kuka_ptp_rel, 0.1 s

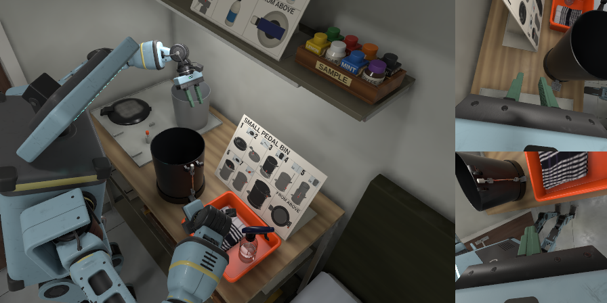R joints 113 84 -93 129 124 -68 31, 326 -251 254, -5 63 -77, 13 -76 -63, 0. L joints 104 49 -79 77 -67 78 -53, 578 254 262, 8 -54 -83, -99 -17 1, 32. Torso joints 476. Base. Camera 123 -787 1137, 36 60 -72, 88 -47 5

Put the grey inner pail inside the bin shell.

L: PTP_REL {A1 0.89, A2 -1.48, A3 -0.80, A4 -5.01, A5 -1.79, A6 2.37, A7 -2.66}
